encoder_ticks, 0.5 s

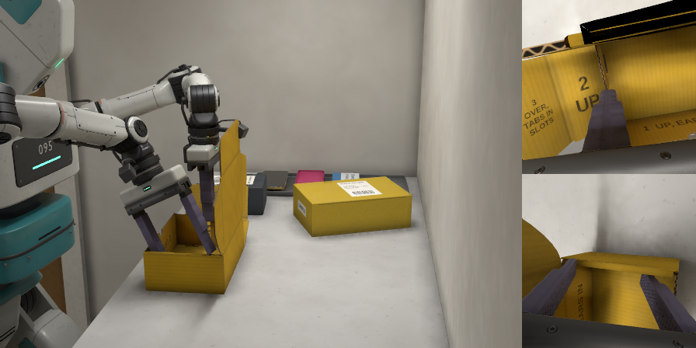R joints 125 22 -115 110 -90 68 -4, 495 -72 870, 45 -3 -89, -89 -2 -45, 91. L joints 110 34 -97 99 -74 92 -108, 453 137 877, 2 0 -100, 14 -99 1, 0. Torso joints 203. Base. Camera 1048 -1263 1411, -31 91 -28, 95 32 -1
3469,2294,738,3301,1019,2824,1999,91,3299,2436,948,3171,1208,3090,818,0,203,0,0,2048

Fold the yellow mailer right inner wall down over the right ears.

3504,2379,828,3295,1151,2857,1860,90,3292,2436,943,3170,1209,3087,815,0,202,0,0,2048
